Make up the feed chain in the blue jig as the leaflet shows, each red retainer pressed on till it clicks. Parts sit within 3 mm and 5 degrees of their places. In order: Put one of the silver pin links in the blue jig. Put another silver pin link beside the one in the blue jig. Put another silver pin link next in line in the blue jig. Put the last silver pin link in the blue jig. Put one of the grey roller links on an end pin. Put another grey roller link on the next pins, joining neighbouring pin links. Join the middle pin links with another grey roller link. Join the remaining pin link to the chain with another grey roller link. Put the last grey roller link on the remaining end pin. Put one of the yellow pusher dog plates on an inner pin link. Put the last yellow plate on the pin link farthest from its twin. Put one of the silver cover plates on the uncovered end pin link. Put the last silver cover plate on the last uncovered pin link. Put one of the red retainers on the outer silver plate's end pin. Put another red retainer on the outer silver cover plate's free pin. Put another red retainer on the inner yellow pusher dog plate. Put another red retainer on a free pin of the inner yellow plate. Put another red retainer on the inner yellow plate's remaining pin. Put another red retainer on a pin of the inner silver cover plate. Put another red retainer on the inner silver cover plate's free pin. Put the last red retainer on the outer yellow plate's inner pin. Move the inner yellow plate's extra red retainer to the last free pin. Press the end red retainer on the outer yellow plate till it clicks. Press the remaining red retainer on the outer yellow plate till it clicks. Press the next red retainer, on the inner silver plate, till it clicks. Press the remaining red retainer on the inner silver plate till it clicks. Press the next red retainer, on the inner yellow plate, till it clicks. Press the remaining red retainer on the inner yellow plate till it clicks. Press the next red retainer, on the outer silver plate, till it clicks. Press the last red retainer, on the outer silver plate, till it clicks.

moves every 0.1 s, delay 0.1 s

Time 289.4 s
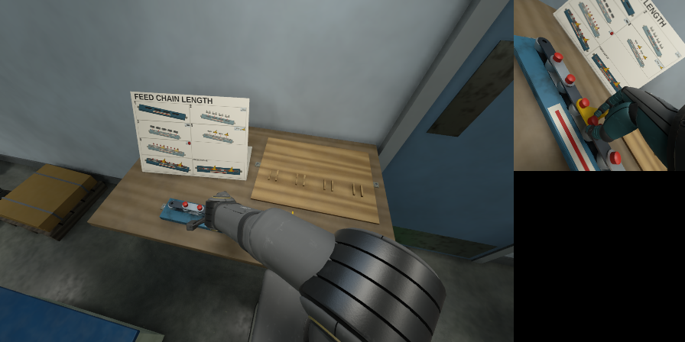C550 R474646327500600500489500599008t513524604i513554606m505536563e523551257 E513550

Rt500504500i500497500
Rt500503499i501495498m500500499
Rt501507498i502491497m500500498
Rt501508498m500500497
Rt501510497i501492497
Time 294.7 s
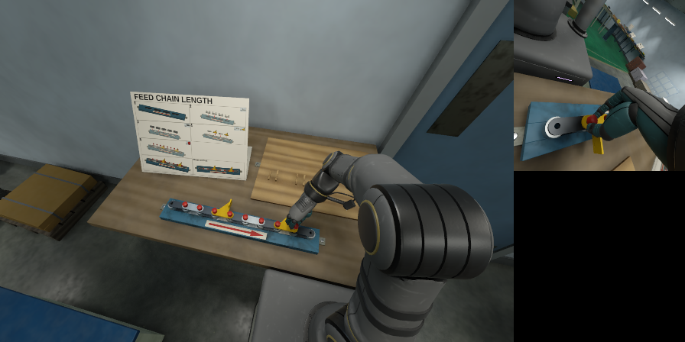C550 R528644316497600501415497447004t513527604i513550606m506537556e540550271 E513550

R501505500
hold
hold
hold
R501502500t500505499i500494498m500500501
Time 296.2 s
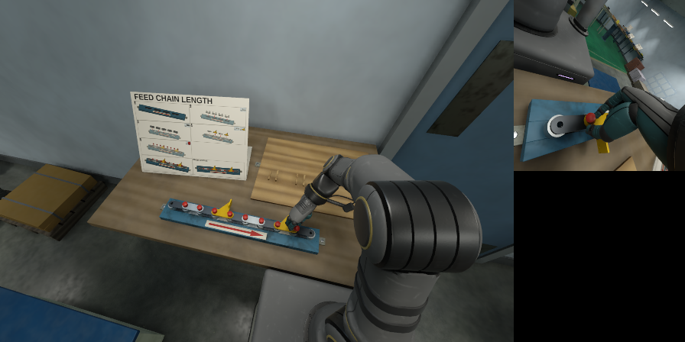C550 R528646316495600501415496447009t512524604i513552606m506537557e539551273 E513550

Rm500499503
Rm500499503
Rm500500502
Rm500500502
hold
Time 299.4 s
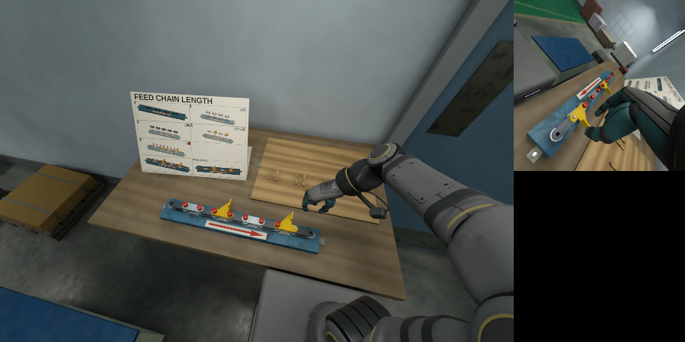C550 R537622317500600500401500513013t512521604i512558606m505536563e553547244 E513550

hold
R501500505500503500500
R502500513500507500500
R503500526500515500500
R504500539500521500500
R505500552500523500500
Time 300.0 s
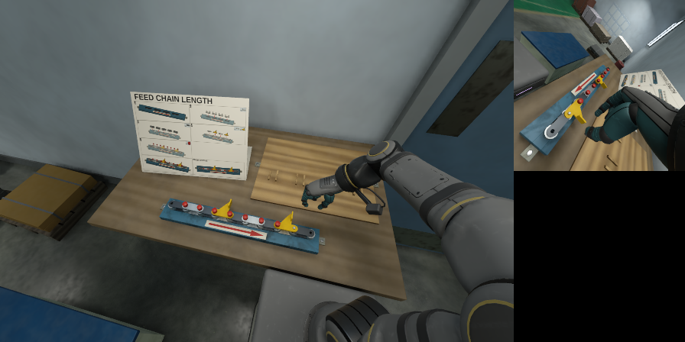C550 R538623322500600500403500523013t512521604i512558606m505536563e552547246 E513550

R506500562500521500500
R506500568500515500500
R507500570501510500500
R507500570
R507500570
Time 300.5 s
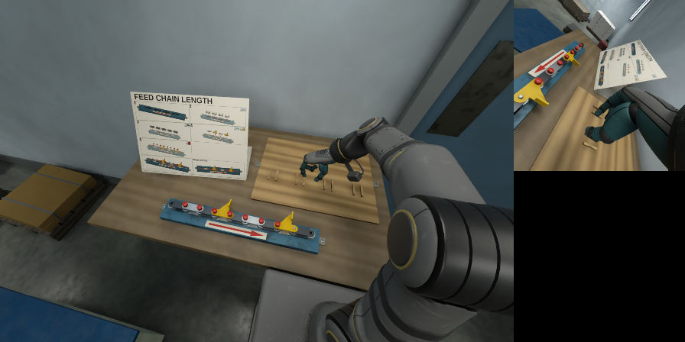C550 R540622348500600499411501546013t512521604i512558606m505536563e545548266 E513550

R507500570e488533565
R506500570
R506500570
R506501568
R506501562501500501500
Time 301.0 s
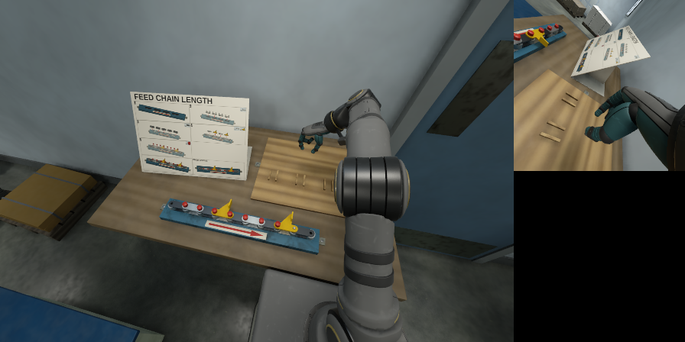C550 R543621377501600499412501547013t512521604i512558606m505536563e541561292 E513550

R506501554
R506499542
R504500527
R502501513e526546516
Re514524507
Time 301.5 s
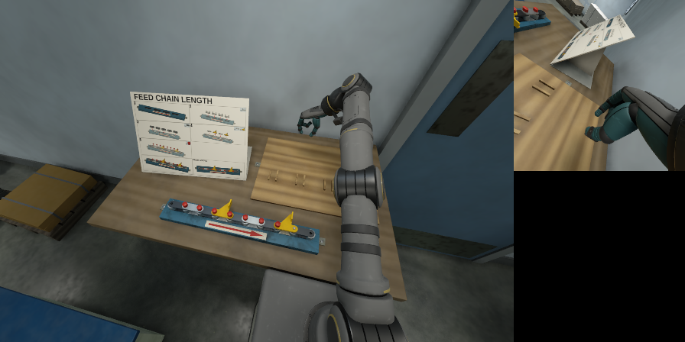C551 R545622396500600499412501547013t512521604i512558606m505536563e555591311 E513550

hold
hold
hold
hold
hold
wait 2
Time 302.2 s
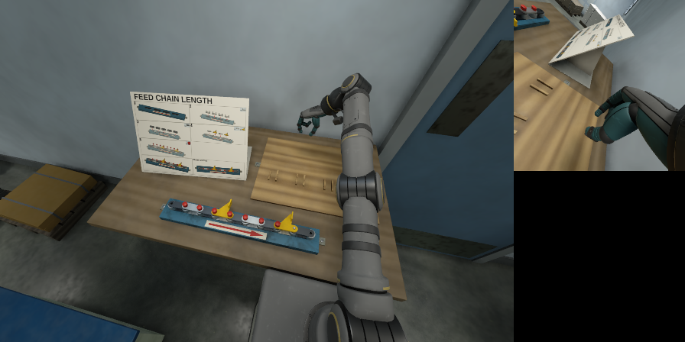C550 R545622396500600500412500547013t512521604i512558606m505536563e557594312 E513550

E490501
E470504
E441507
E410511
E381514
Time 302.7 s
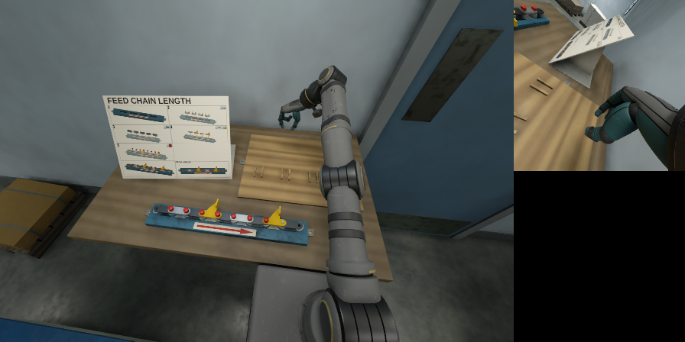C551 R528621400500600500408500538013t512521604i512558606m505536563e548593318 E502552

E358517
E341519
E332520
E331520
E337519
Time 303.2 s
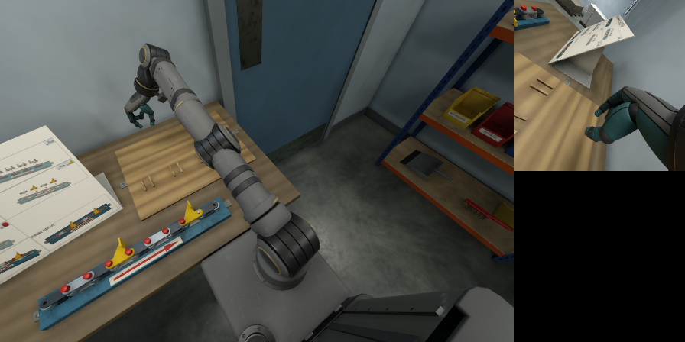C556 R407621378500600500406500466013t512521604i512558606m505536563e477593330 E455557

E352518
E373515
E400512
E432508
hold
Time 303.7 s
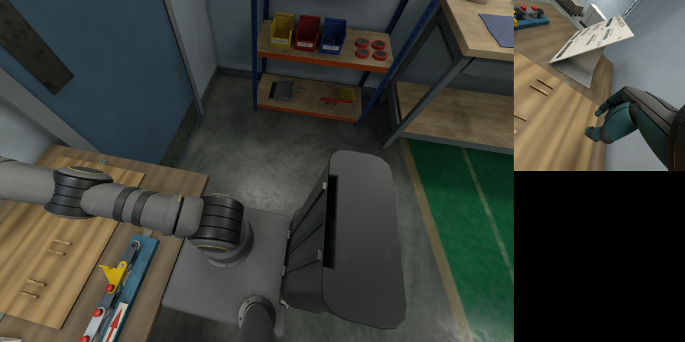C561 R333619276500600500454500411013t512521604i512558606m505536563e417591289 E420561

hold
hold
hold
hold
hold
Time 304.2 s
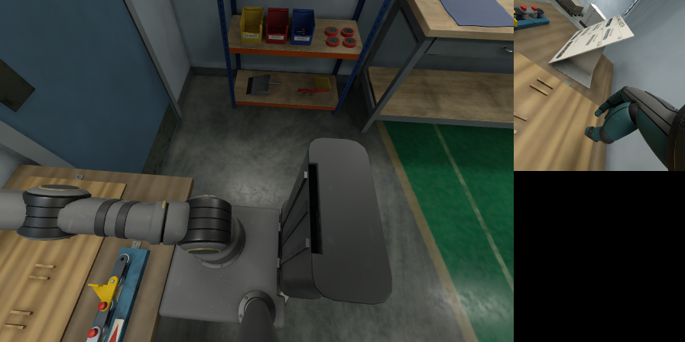C562 R329619255500600500466500406013t512521604i512558606m505536563e411591278 E415562

hold
hold
R504499498500497500500e503489492
R511499495500492500500
R525499489500484500500
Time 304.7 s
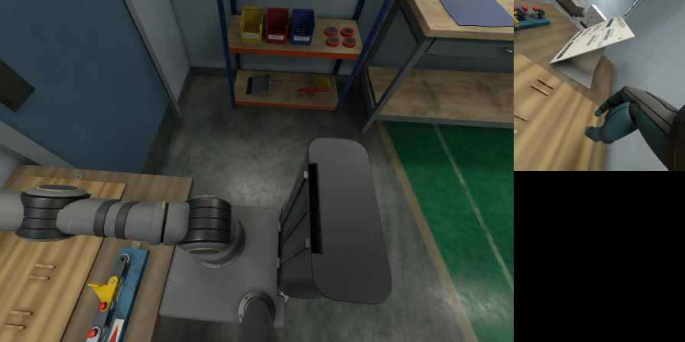C562 R330619254500600500469500405013t512521604i512558606m505536563e412588276 E415562

R539499483500477500500
R553499477500470500500
R560500473500465500500
R560503473500464500500
R555507476501467499500
